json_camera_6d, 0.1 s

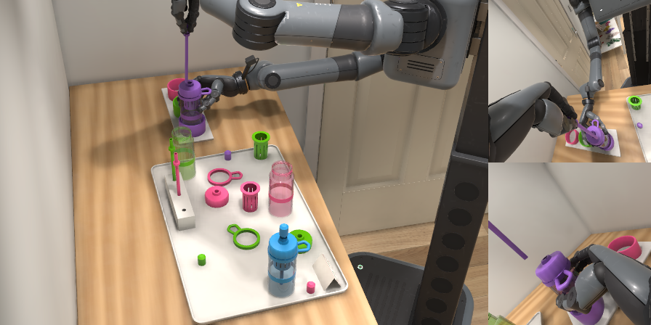R -139 -157 1901, -57 69 -44, -81 -38 46, 50, tips 18 13 123, 27 80 124, 6 80 125, -14 43 57. L -139 -329 1720, 0 77 64, -69 46 -56, 0, tips 17 -38 124, 24 -53 126, 6 -52 125, -13 -41 60. Camera 1183, 0 -77 -64
{"right": {"position": [-0.139, -0.157, 1.901], "rotation": [-0.151, -0.612, -0.776, -0.806, -0.378, 0.455], "gripper": 0.050, "thumb": [0.018, 0.013, 0.123], "index": [0.027, 0.080, 0.124], "middle": [0.006, 0.080, 0.125], "ring": [-0.014, 0.043, 0.057]}, "left": {"position": [-0.139, -0.329, 1.720], "rotation": [0.726, 0.436, -0.532, -0.688, 0.463, -0.559], "gripper": 0.000, "thumb": [0.017, -0.038, 0.124], "index": [0.024, -0.053, 0.126], "middle": [0.006, -0.052, 0.125], "ring": [-0.013, -0.041, 0.060]}}

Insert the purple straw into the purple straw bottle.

{"right": {"position": [-0.140, -0.156, 1.900], "rotation": [-0.150, -0.613, -0.776, -0.806, -0.378, 0.455], "gripper": 0.036, "thumb": [0.020, 0.043, 0.117], "index": [0.027, 0.065, 0.122], "middle": [0.005, 0.066, 0.122], "ring": [-0.013, 0.043, 0.057]}, "left": {"position": [-0.140, -0.334, 1.739], "rotation": [0.729, 0.437, -0.527, -0.685, 0.465, -0.561], "gripper": 0.000, "thumb": [0.018, -0.046, 0.122], "index": [0.024, -0.049, 0.124], "middle": [0.006, -0.049, 0.123], "ring": [-0.013, -0.041, 0.060]}}
